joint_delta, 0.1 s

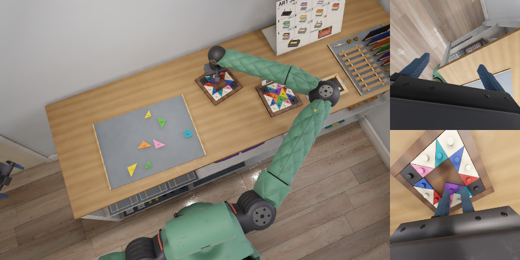R joints 119 56 -123 103 -76 79 48, 771 -376 852, 0 0 -100, 13 99 0, 24. L joints 132 87 -106 109 -79 114 -108, 558 631 1045, 0 0 -100, 74 -67 0, 110. Torso joints 461. Camera 102 7 2222, 30 -12 -95, -38 -92 -1

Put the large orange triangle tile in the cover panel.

R509482502534506494520500 L500500500499500500500500
